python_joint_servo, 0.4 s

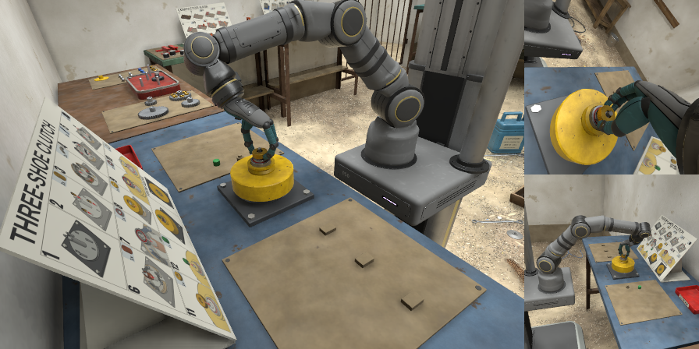R joints 22 33 18 67 22 100 -120, 473 2 106, 0 0 -100, -43 90 0, 25, tips 13 20 104, 20 57 105, 6 58 105. Torso joints 368. Base. Camera 731 495 405, -39 -75 -54, -86 51 -8
arm.servo_j([0.391, 0.573, 0.321, 1.176, 0.381, 1.754, -2.096])
arm.gripper.move(0.025)
arm.move_thumb(0.013, 0.020, 0.104)
arm.move_index(0.020, 0.057, 0.105)
arm.move_middle(0.006, 0.058, 0.105)
torso.move(0.368)
base.move(0.000, 0.000, 0.000)

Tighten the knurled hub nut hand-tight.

arm.servo_j([0.454, 0.235, 0.234, 1.637, 0.621, 1.234, -1.614])
arm.gripper.move(0.011)
arm.move_thumb(0.014, 0.035, 0.100)
arm.move_index(0.019, 0.048, 0.103)
arm.move_middle(0.005, 0.052, 0.103)
